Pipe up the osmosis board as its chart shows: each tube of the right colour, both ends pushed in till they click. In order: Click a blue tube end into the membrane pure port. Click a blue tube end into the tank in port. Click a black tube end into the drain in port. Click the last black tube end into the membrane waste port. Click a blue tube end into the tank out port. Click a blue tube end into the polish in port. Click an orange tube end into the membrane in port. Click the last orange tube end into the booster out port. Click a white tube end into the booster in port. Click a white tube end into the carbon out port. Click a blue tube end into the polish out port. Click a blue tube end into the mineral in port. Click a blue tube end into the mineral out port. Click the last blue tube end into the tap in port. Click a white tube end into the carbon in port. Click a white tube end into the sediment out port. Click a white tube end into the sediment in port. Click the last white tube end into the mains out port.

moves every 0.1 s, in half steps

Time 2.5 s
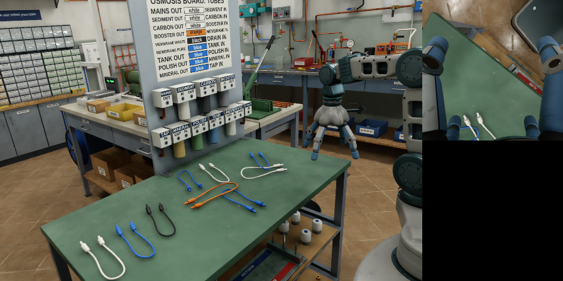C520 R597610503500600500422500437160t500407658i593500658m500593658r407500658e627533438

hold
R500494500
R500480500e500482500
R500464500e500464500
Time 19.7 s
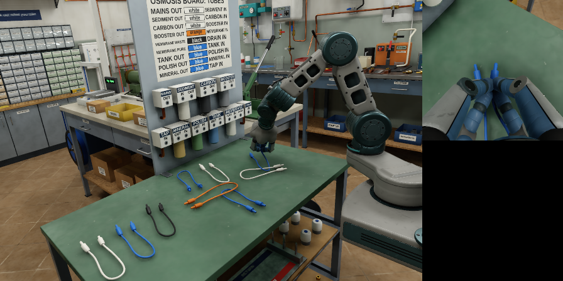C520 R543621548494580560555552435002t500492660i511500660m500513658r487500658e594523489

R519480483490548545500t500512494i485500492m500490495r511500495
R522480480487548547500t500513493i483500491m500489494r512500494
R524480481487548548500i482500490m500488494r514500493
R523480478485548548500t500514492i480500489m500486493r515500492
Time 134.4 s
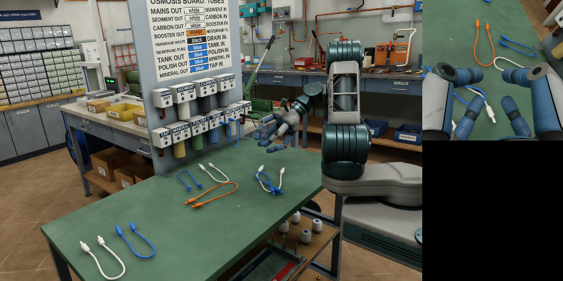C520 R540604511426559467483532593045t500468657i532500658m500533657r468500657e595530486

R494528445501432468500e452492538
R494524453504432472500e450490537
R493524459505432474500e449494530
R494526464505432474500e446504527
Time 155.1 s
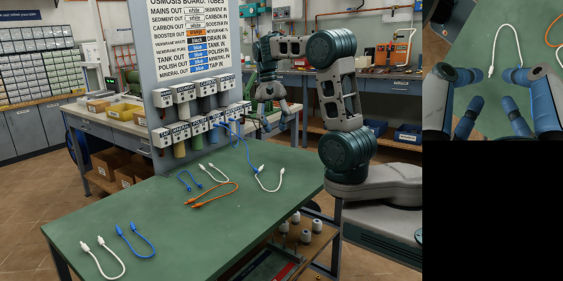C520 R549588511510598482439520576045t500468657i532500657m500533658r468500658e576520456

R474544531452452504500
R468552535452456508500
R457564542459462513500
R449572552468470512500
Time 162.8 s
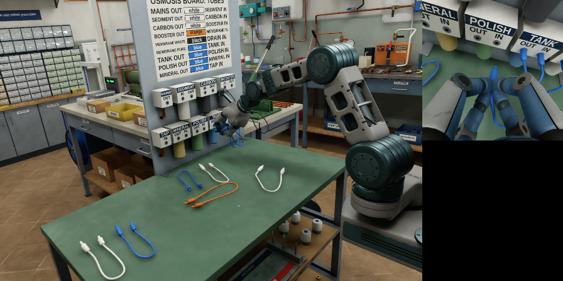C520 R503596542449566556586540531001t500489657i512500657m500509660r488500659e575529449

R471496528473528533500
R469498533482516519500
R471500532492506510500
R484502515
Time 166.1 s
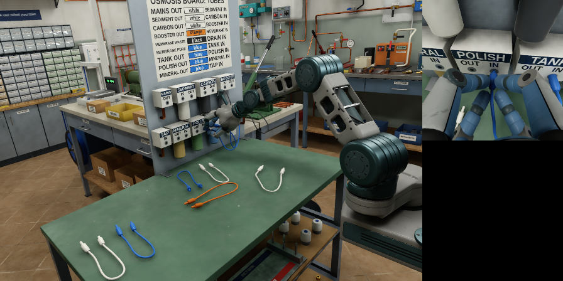C520 R493598552435553554574560531018t500481657i518500657m500518657r481500657e571536462

hold
hold
R500500500496504494500
R498502499491508490500
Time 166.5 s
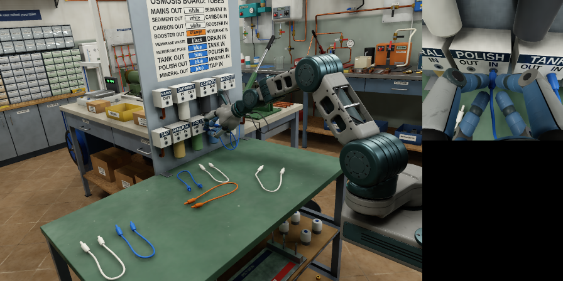C520 R493598552437556554576559528020t500480658i519500658m500520657r480500657e571536461

R496502501488510487500
R497502501488510487500
R496502501488510487500
R498502499490508488500
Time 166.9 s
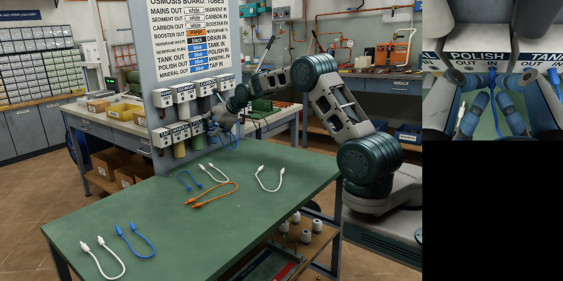C520 R492599552446566553583554517020t500480658i519500658m500520657r480500657e567535461

R498502499
R499500502497502497500
R500500500
Rt500505500i495500500m500495500r505500500
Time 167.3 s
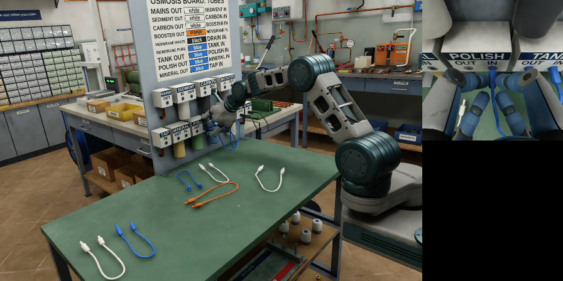C520 R492599552449568552584552515020t500480658i519500658m500520657r480500657e566535462

hold
Rt500505500i495500500
Rt500501500m500495500r505500500
Ri500500499m500495500r505500500
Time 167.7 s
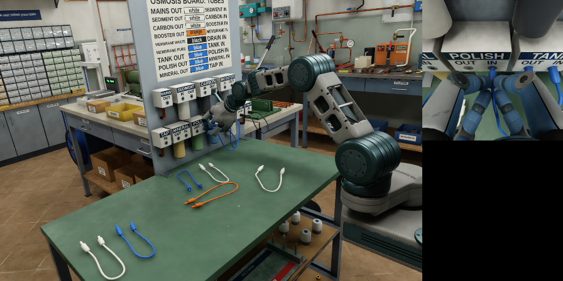C520 R492599552449568552584552515011t500484658i515500658m500515658r486500657e566535462

Rm500495500r505500500
Rm500494500r505500500
Rm500493499r506500499
Rm500498499r507500499
Rt500502499i499500500m500495498r504500498
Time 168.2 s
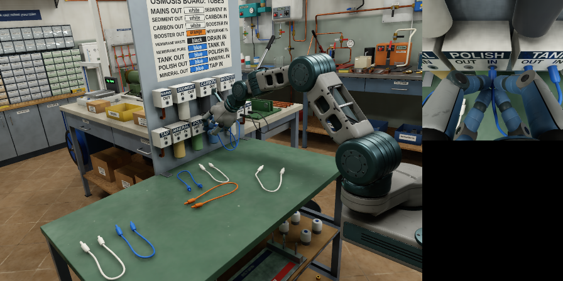C520 R492599552449568552584552515010t500484658i516500657m500513659r488500659e566535462

Rt500506498i494500498m500489495r510500495
Rt500509496i489500495m500484492r515500492
Rt500505498i493500497m500488494r511500494
R496500505t500504498m500488494r511500494
R492498510
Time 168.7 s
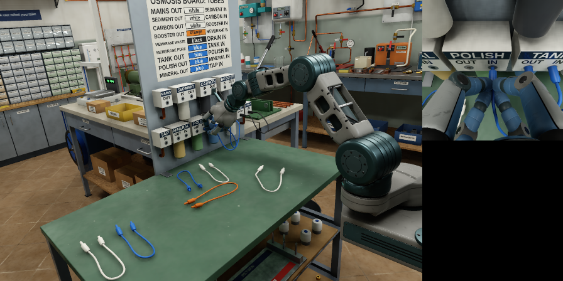C520 R492599552449568552584552515005t500488656i511500656m500512659r488500659e566535462

R490498511
R489498513
R486498514
R486498516
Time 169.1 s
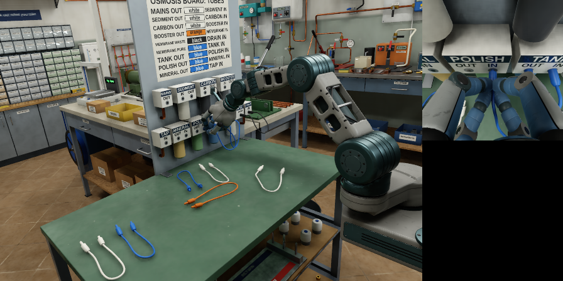C520 R491598553449569552584552515004t500489656i511500656m500512659r488500659e565536463

R486500514
R489500513
hold
hold
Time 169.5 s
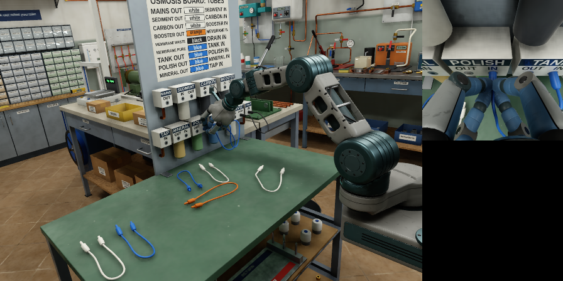C520 R491598554449569551584551515004t500489656i511500655m500512659r488500659e564536464

R495502507t500502499
R500500500t500497500i503500500m500496496r504500496
R506498494t500487501i513500501m500510498r490500498
R516490486t500483501i519500502m500519499r481500499
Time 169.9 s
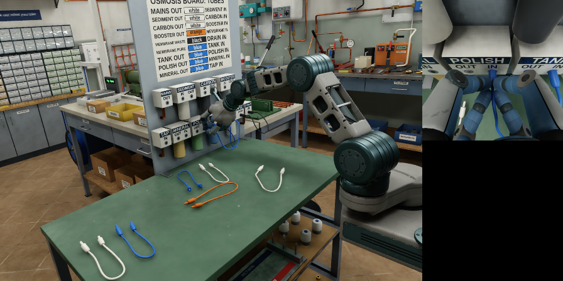C520 R492598553449568552584552515016t500481657i517500656m500516657r484500657e565535462

R526476475t500483501i518500502m500520500r480500500
R531462467502498501500i511500501m500513500r486500500
R524458456503488497500r494500500
R518462445503474492500t500499500m500501500
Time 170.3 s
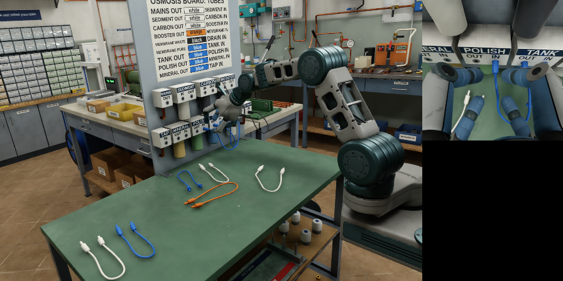C520 R497590545446568550584551521045t500468657i531500657m500532657r468500657e571530455

R504480423500458489500e531488473
R493500402498446487500
R482518389497440484500
R476532389497436486500
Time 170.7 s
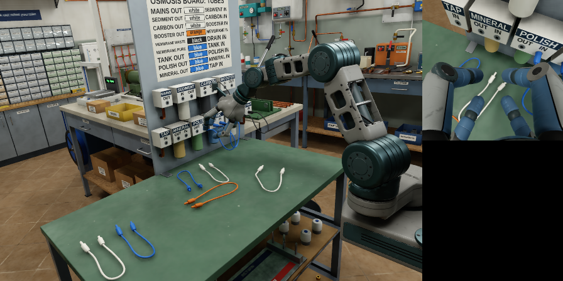C520 R495591523438574528574543552045t500468657i532500657m500532658r468500657e576528450

R473544392494434487500
R473548392493434489500
R472552396493432491500
R472556401491430495500
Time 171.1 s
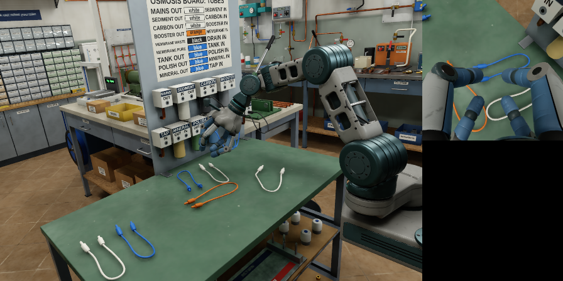C520 R489601500438579495545541579045t500468657i532500657m500532658r468500657e573529454

R474560412492430497500
R475562421491432501500e454552562
R481562440491442501500
R488558462492454504500
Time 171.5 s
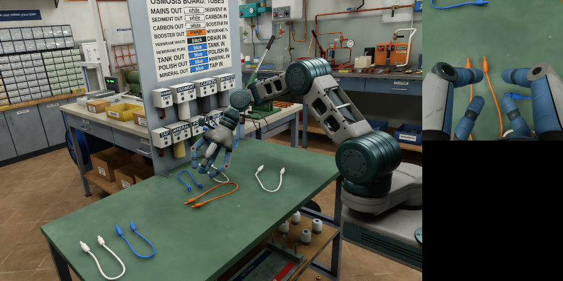C520 R485614485447578465507545589045t500468657i532500657m500532658r468500657e565538465

R495536483495474502500
R499514496
hold
hold
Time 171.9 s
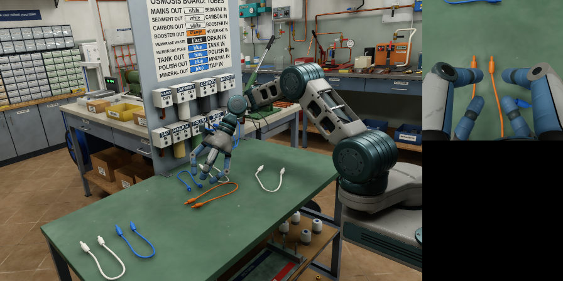C520 R485617483450577460500546589045t500468657i532500657m500532658r468500657e562542470

hold
hold
R487508489500496500500t500505500i495500500m500495500r505500500
R474516478500494500500
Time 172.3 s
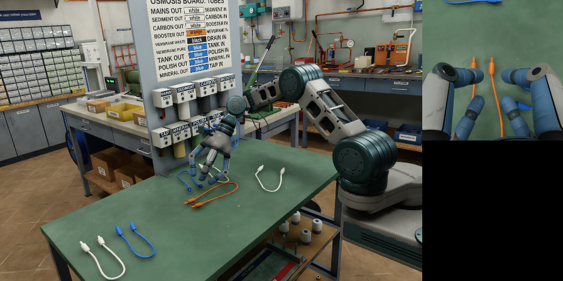C520 R483618482450577459499546589040t500470657i530500657m500530658r470500657e561542470

R467524473502492501500t500505500i495500500m500495500r505500500
R471528475502492501500t500501499i498500499m500498499r502500499
R476534479502492501500t500504499i493500498m500493498r506500498
R481538482502492501500t500501500i497500499m500497499r503500499
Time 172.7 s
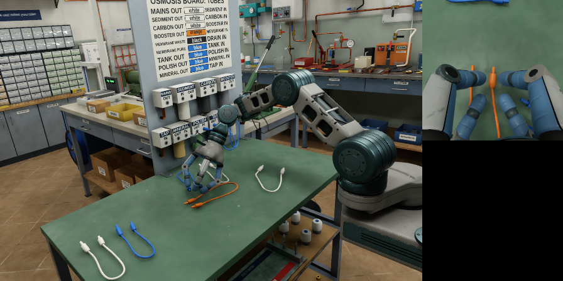C520 R477624477453577457493545589031t500475657i524500656m500525657r475500656e556546469

R488538487t500505499i493500498m500493498r507500498
R494536494t500502501i498500501m500498501r501500501
R499526497500500500500t500503501r501500502
R502512501t500503501i499500502m500499502r501500502
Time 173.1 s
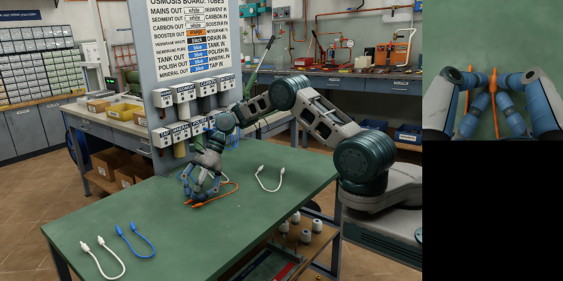C520 R476630476453577457491545589023t500478657i521500657m500520656r479500656e554549470

R503508503t500504500i497500501m500498501r502500502
R503510503t500505500i496500500m500497501r502500501
R503510503t500505500i495500500m500497501r503500501
R503508503t500505500i495500500m500498501r502500501
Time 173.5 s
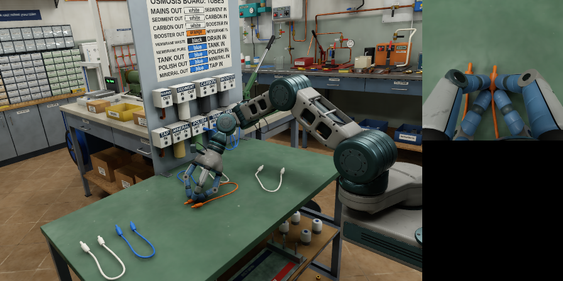C520 R476631476453577457491545589012t500483658i517500657m500515656r485500656e554550470

R503508503t500505500i495500500m500498501r502500501
Rt500505500i495500500m500497501r502500501
Rt500505500i495500500m500497501r502500501
Rt500505500i495500500m500502501r503500501
